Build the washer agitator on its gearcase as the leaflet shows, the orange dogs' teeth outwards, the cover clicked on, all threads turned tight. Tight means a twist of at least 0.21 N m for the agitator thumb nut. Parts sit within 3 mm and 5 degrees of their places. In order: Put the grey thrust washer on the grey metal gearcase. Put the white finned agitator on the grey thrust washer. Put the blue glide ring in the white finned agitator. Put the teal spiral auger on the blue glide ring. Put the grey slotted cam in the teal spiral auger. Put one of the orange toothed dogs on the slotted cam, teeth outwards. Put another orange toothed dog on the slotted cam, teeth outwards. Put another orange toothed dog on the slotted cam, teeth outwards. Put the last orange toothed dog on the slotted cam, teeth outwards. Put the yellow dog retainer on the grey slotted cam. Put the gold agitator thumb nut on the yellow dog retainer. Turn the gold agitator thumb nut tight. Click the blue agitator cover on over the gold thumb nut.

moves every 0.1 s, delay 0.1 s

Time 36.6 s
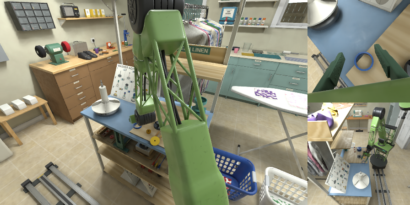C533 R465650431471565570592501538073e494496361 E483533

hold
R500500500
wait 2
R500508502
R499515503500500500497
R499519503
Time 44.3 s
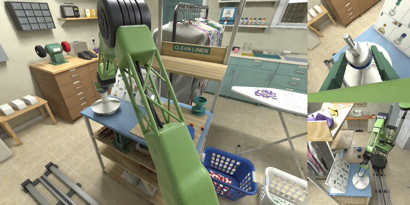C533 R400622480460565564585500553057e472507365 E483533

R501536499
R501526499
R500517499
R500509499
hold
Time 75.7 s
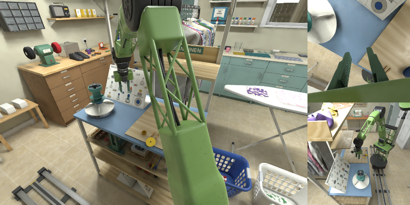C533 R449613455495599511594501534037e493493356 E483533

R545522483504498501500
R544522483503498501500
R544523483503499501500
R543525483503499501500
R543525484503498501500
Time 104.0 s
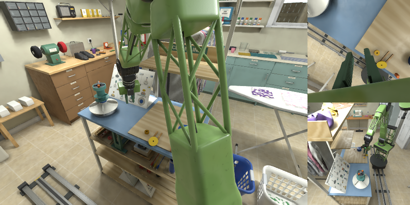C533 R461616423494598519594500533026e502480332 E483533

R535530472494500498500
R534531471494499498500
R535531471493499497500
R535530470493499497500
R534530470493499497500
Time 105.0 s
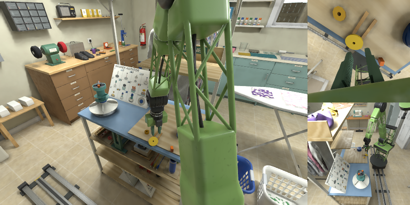C533 R499649392500600500593500535029e512482341 E483533

R511509492
R504503497
hold
hold
hold
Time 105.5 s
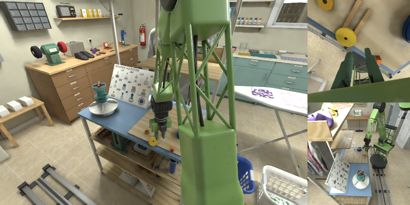C533 R503653388500600500593500536029e514483344 E483533

B498498500
B491491500
B481481500
B472474500
B470473500
B477478500
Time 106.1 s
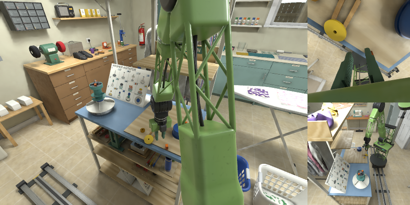C533 R503653389500600500593500535029e516483343 E483533

B489489500
hold
hold
hold
hold
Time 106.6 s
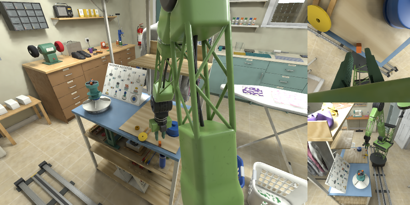C533 R503653388500600500593500535029e514483344 E483533

hold
R500502499500503500500
R500503498500506500500
R500505498500509500500
R501506497500512500500
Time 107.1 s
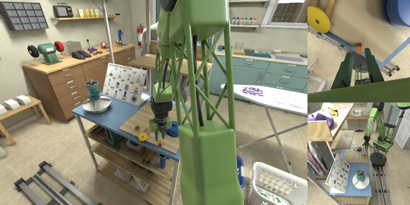C533 R503653388500600500595500531029e514484344 E483533

R501507497500513500500
R501507497500512500497
R500510498500509500500
R500514498500505500497
R500515499500502500500
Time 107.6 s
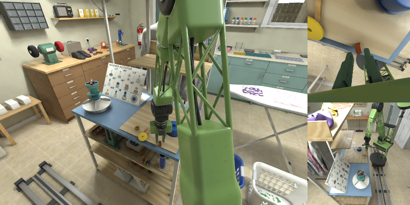C533 R503658387500600500599500510026e513486349 E483533

R500514500
R500508500
hold
hold
R500500500500500500477
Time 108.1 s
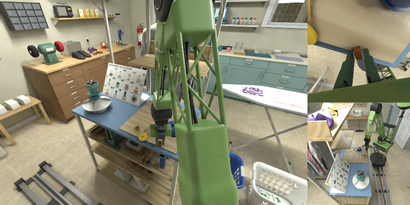C533 R503663386500600500600500508023e511489355 E483533

hold
hold
hold
hold
hold
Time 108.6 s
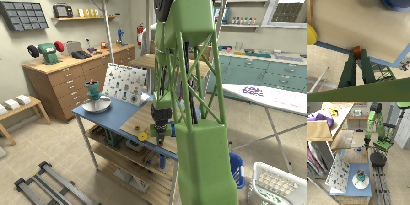C533 R503663386500600500600500508013e511489354 E483533

hold
hold
R500490500
R497479503
R486475513500503500500
R474479526500506500500
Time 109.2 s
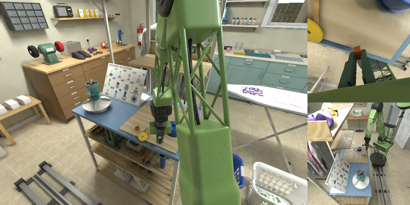C533 R502657388500600500600500508013e512486350 E483533

R467483533500508500500
R464484535500509500500
R462485537500510500500
R461485536500511501500
R461485536501511501500
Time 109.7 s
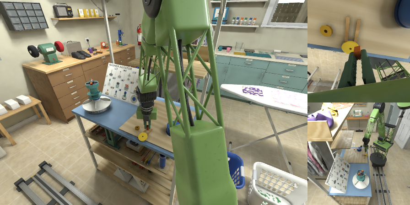C533 R483647406500600499600499491013e505486348 E483533

R462485535501512500500
R461484535500512500500
R461484534500513501500
R461484533501513501500
R460483533501513500500
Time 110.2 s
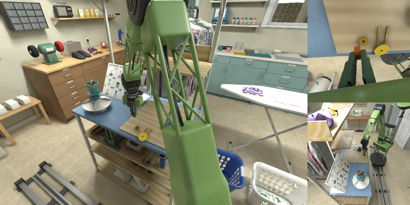C533 R461639426500600499594500467013e495491353 E483533

R460483532500514500500
R460482532500514500500
R459481530501514500500
R459481529501514501500
R459480528500513501500
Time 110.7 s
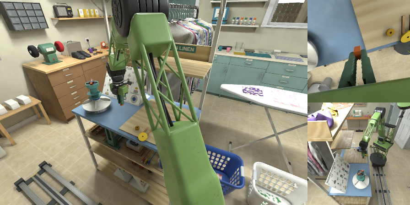C533 R439628443501600500582499443013e485498359 E483533

R458479527500513500500
R456478525500513500500
R457476523501513500500
R457476521501513501500
R455475518500513501500
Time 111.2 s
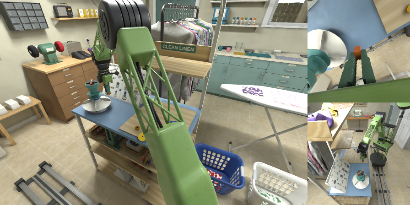C533 R415615457500600500565499424013e473507366 E483533

R455475517500513500500
R455476518501514500500
R455479520501516500500
R455483522500516500500
R459491524500512500500
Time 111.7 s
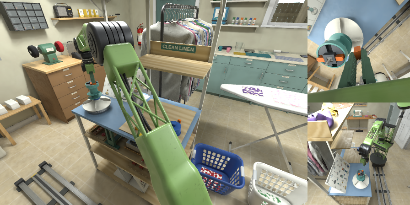C533 R390602467500600500542500409013e459520373 E483533

R464496526500507501500
R470503526500505501500
R478512525500505500500
R488513519500504500500
R495508510
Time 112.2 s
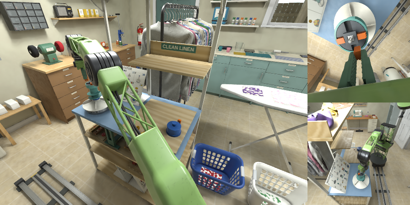C533 R374603481500600499529499404013e444547387 E483533

R499502503
hold
hold
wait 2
R500501501
R501503501
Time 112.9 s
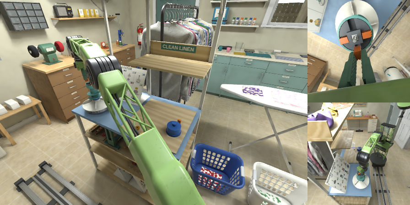C533 R373604482500600500528500404013e442552390 E483533

R501505501
R500505500
R500506500
R500506500
R500505500
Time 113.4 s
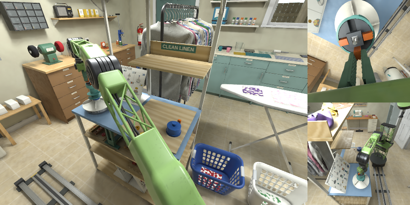C533 R374607483500600500528500404013e443552390 E483533

R500505500
R500505500
R500506500
R500506500
R500505500
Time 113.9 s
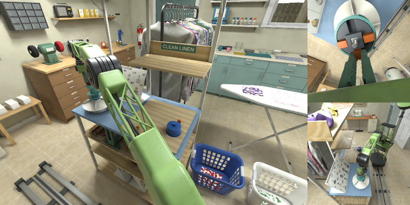C533 R374610483500600499528500404013e443552390 E483533

R500505500
R500505500
R500503500
hold
hold
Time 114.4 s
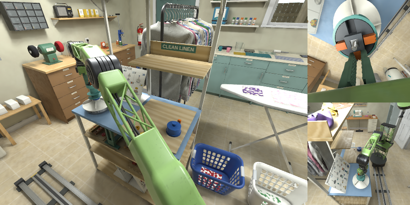C533 R374612483500600500528500404013e443551390 E483533

R500500500501500500510
hold
R500500500500500500500
hold
R500495500
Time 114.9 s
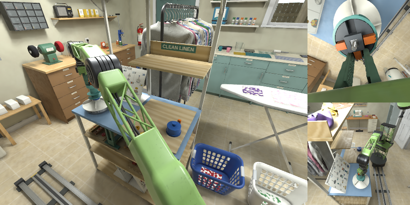C533 R374612483500600500528500404023e443551390 E483533

R500484500
R507476497
R518474492500499500500
R531475488500497499500
R540484485501496498500
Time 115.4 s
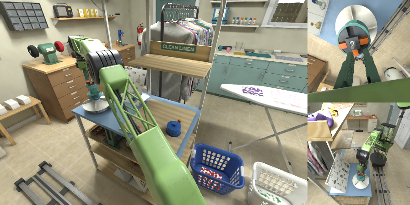C533 R379602480500600500529500404023e446545388 E483533

R546490483501496498503
R550492482501496499500
R551497483501496499500
R552500483501496498500
R551502484501496498500
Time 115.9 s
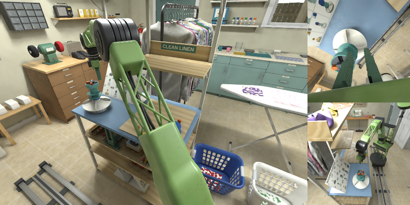C533 R406598471503600503537502407026e464519375 E483533

R551505484501496498500
R552508485501496498500
R552510485501494497503
R551513487502492496500
R550515487502491496500
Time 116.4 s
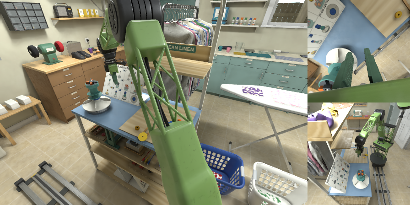C533 R434603462506600506546502411029e481502364 E483533

R551516487502491496500
R550518488502491497500
R549520489502492497503
R549521490502493496500
R548522490502492496500
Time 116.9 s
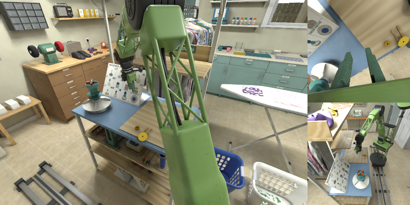C533 R462613456511599512560503420032e494494356 E483533

R548523489502493497500
R547524490502493497500
R547525490502493497500
R547524490502493497503
R547524491502492497500
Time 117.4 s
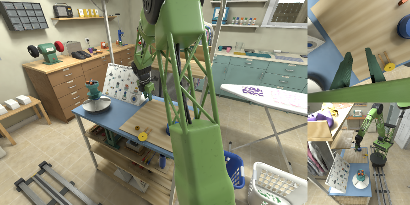C533 R489626450514597517571502430032e505490355 E483533

R547524490502492497500
R548525490503492496500
R548524490503492496503
R547524490502493497500
R547524490501495498500
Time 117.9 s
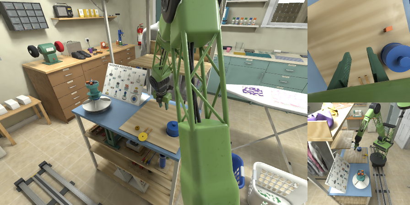C533 R515640445517596524581501442038e516490357 E483533

R547524490
R543522491
R536518492
R526513493
R514506496
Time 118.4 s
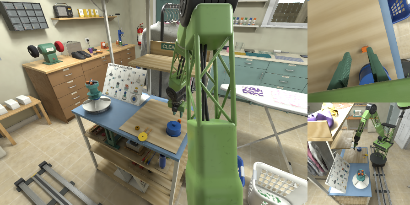C533 R538652440517595525583500445038e528493363 E483533

R505501499
R501500500
hold
hold
R500507500
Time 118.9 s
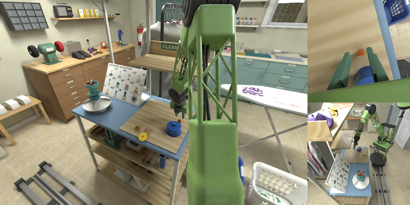C533 R540653439517595525583500444038e530493364 E483533

R500514500500500500496
R500518500
R500517499500500500494
R500515500
R500512500
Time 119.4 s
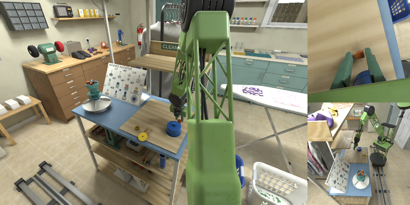C533 R540660439517595525583500444031e530497369 E483533

R500507500
hold
hold
R499500500500500500469
hold
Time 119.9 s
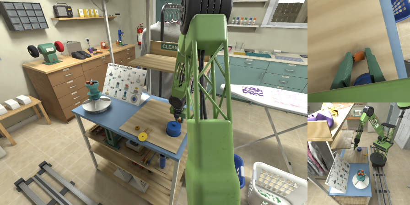C533 R540663439517595525583500444031e530499372 E483533

R500500500
hold
hold
hold
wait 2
R500489500
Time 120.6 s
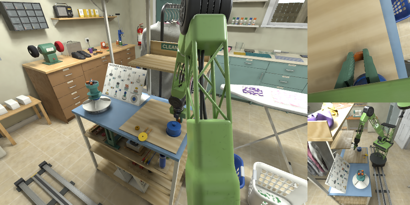C533 R540663439517595525583500444021e530499372 E483533

R498476499500499500500
R491465496500493498500
R484460495500486497500
R475459492499480496500
R469462491498475495500
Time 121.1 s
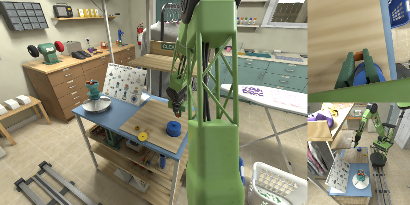C533 R535647437516595528590497457021e528491360 E483533

R465471492496474495500
R466478493495474496500
R467486495495474497500
R468492495494474497500
R467496496494474497500
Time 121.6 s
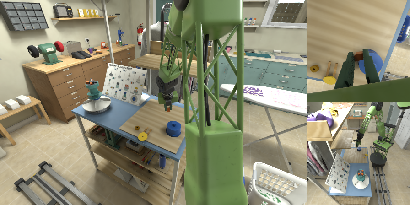C533 R516633433510596527599488506021e521483345 E483533

R465499497494473499500
R463501497493473500500
R463505499494473500500
R463507500494472501500
R466509503495473503500
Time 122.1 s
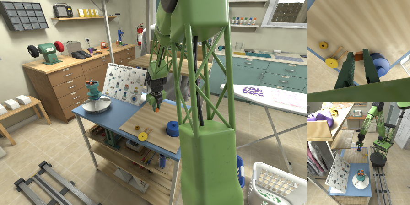C533 R495634432499598517579490560021e513485347 E483533

R468510506495474504500
R468512509496474504500
R467516513497474505500
R466518515498474506500
R467520520499474507500
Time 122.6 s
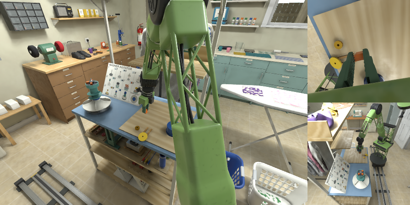C533 R478641436487599507545499589021e508491356 E483533

R467523523500474508500
R468527528502475509500
R470528529503477509500
R479529522502485507500
R490527512501494504500
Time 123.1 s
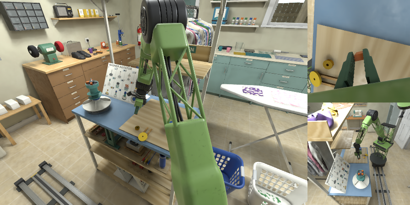C533 R461655450471596499501501600021e501505376 E483533

R497517505501498501500
R500507502
hold
hold
hold
